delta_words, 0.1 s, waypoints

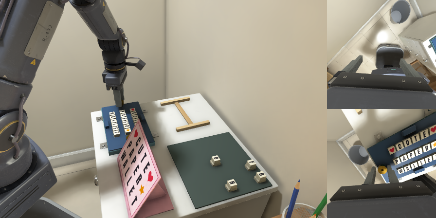R -160 463 708, 0 100 -1, -7 -1 -100, 33. L -532 268 793, 0 100 0, 89 0 -46, 110. Base. Camera 1226, 0 58 82, 100 1 0

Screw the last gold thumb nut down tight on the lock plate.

R left 1 near 1 ccw 46 L right 0 B500500500
